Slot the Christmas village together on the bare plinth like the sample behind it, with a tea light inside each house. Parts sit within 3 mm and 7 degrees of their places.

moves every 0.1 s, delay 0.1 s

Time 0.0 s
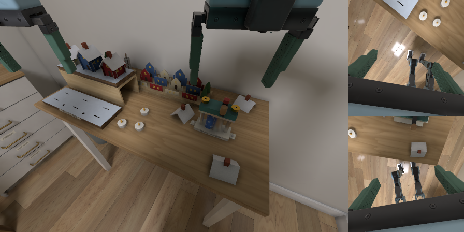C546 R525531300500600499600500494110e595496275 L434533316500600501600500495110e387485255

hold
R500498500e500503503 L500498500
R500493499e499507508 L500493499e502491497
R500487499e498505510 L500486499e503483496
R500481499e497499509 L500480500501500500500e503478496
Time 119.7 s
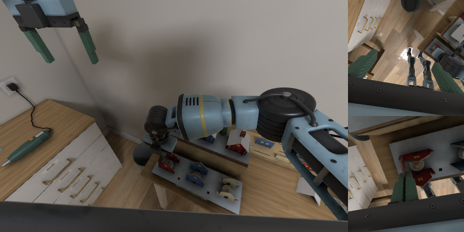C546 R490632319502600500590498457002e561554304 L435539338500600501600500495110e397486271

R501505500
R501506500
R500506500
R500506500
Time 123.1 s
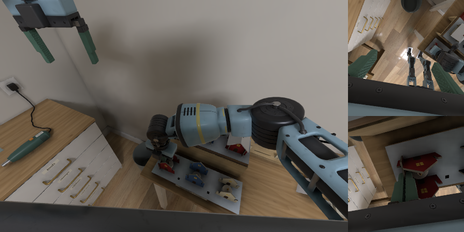C546 R491641319501600499590498457002e560560303 L435539338500600501600500495110e397486271

hold
hold
hold
R500500500500500500512
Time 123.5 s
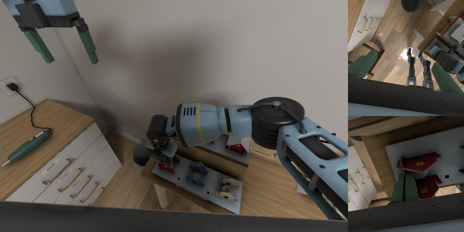C546 R491641319502600499590498457002e560560303 L435539338500600501600500495110e397486271

hold
hold
hold
hold
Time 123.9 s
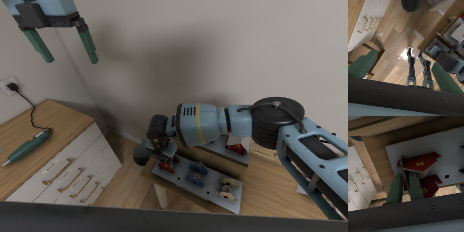C546 R491641319502600500590498457014e560560303 L435539338500600501600500495110e397486271

R500493500
R501484500
R505470498500504500500
R511460495500509501510
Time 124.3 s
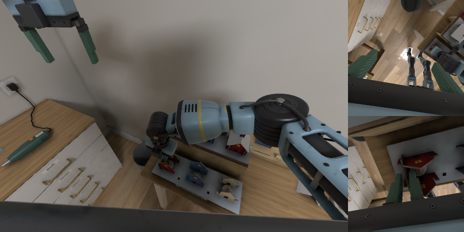C546 R491637319502600499590498457014e560558303 L435539338500600501600500495110e397486271

R522458491500512501500
R533464486500513500500
R543474483499514500500
R548483481499514500500
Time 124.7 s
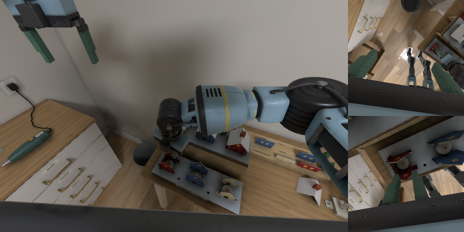C546 R502620315501600500581500441024e573548304 L435539338500600501600500495110e397486271

R550491480499514500500
R551496479500514500500e549492484
R551499479500514499500e549493480
R551500480499514499500e549497475
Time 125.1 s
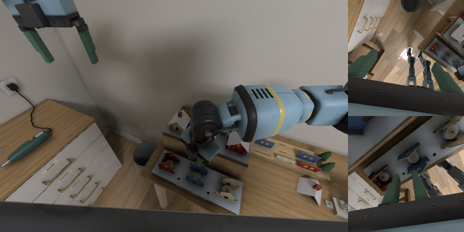C546 R524616305500600500566500425024e595543299 L435539338500600501600500495110e396486271

R551501481499513500500e549498470
R552502481499513500500
R553501484500514500500
R553500488500514500500
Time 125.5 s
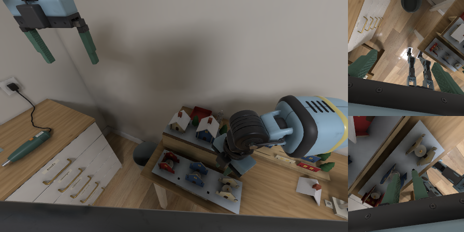C546 R546616297500600499550500413024e617542286 L435539338500600501600500495110e397486271

R555500491500514499500
R555500494500514499500
R555500498500513500500e530500448
R556500501500514500500e524500449
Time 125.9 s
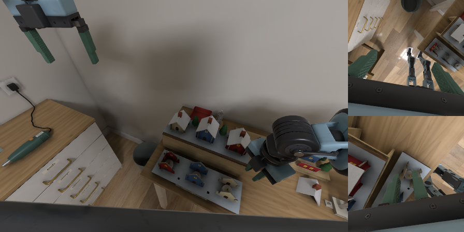C546 R570616294500600500530500405024e635543265 L435539338500600501600500495110e397486271

R555500505500514499500e519501454
R555500508500514499500e513502460
R554501511500513500500
R553500514500513500500
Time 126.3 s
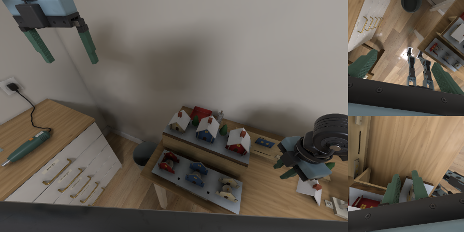C546 R594616296500600500509500400024e644544243 L435539338500600501600500495110e397486271

R553500515500514499500
R552500516500514499500
R553503516500514500500
R552505516500514500500
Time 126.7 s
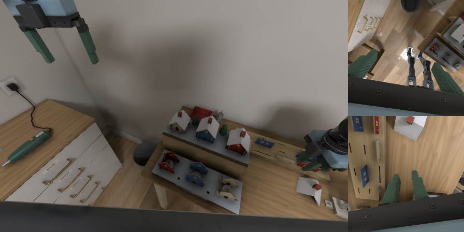C546 R617616303499600500489500401024e646545234 L435539338500600501600500495110e397486271

R551510515500514499500
R549516515500513499500
R542525513501513500500
R534533511501513500500e497502517
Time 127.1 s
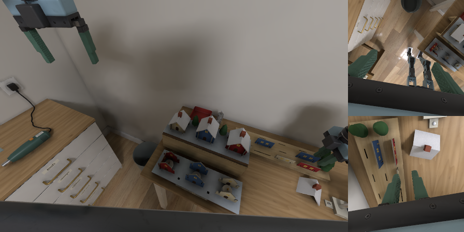C546 R639622309499600500468499405024e646545235 L435539338500600501600500495110e397486271

R521533507500509499500
R509526504501505499500
R502516501
R500506500500501500500
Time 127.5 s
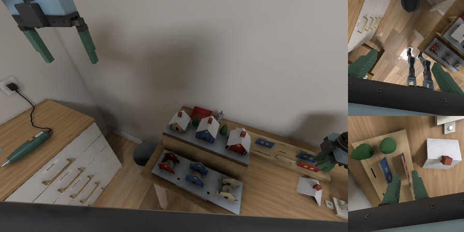C546 R646634311500600500457500410024e645547241 L435539338500600501600500495110e396486270

hold
R499500500
hold
R499504500
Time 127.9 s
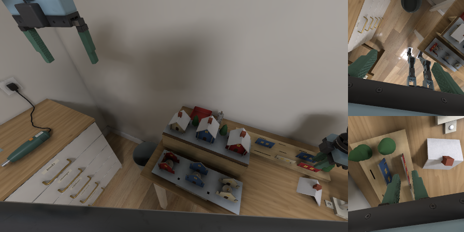C546 R646635311500600500457500410024e645547242 L435539338500600501600500495110e397486271

R499509501
R499515501499500500500
R499517501
R499517500499499500500
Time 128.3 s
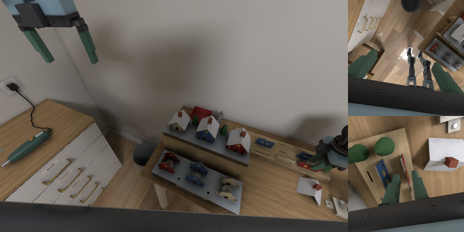C546 R646640311500600499457499410024e644548244 L435539338500600501600500495110e397486271

R499514500
R500508500
hold
hold
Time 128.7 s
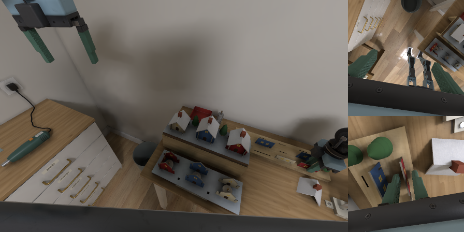C546 R646644312500600499457499410024e643550247 L435539338500600501600500495110e396486271

R500500500500500500476
hold
hold
hold
hold
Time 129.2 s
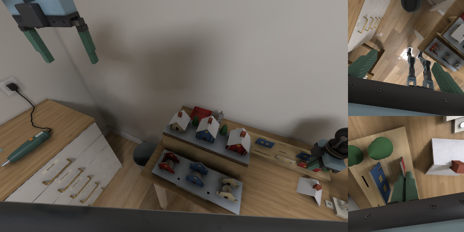C546 R646644312500600499457499410002e643550247 L435539338500600501600500495110e397486271

hold
R500491500
R499480500
R498466499500495500500
R495457497500490500500
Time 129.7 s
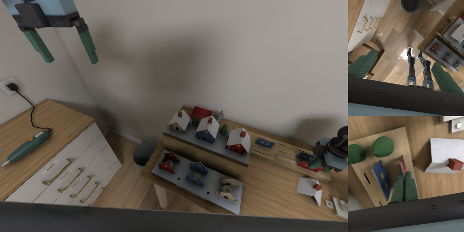C546 R646640312500600499457499410002e644549245 L435539338500600501600500495110e396486271

R488453495500488500500
R480454492500487500500
R470460489500486500500
R463467486499486500500
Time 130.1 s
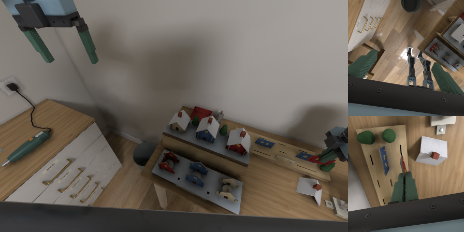C546 R640621310500600500473499404002e646545236 L435539338500600501600500495110e396486271

R457477484499487500500
R454485482500487500500
R451492481500486500500
R450496481500486501500
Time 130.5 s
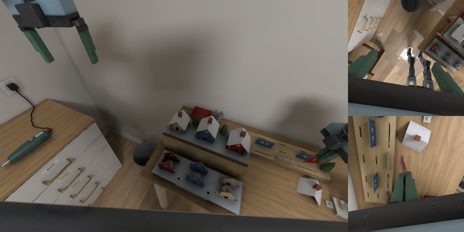C546 R623610303501600500494500400002e647544231 L435539338500600501600500495110e397486271

R449500482499486501500
R449501484499486501500e498495516
R449501486500486500500e496493523
R448500489500486500500
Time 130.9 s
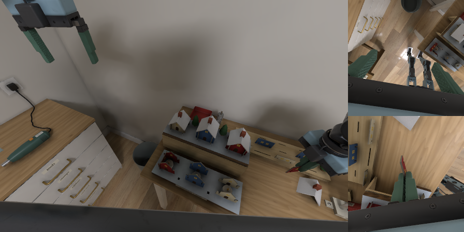C546 R601609295501600499515499401002e646543235 L435539338500600501600500495110e397486271

R446500491499486501500
R446500495500487501500
R447500499500487501500e478493551
R447500503500486501500e472492554
